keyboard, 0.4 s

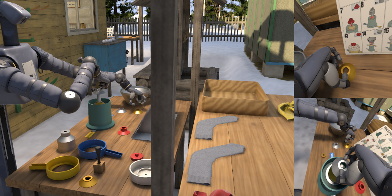R -282 399 1451, -23 95 21, 66 -1 75, 18, tips 17 23 107, 17 68 108, 6 45 63, -10 43 56, -22 42 50. L -64 568 1667, 7 95 -30, -97 0 -23, 27, tips 16 -18 106, 16 -76 107, 6 -43 74, -10 -40 66, -21 -39 60. Base. Camera 614, 0 29 96, 100 1 0

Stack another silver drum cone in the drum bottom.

R> a2 f14 w2 x15 L> a1 f23 q1 j1
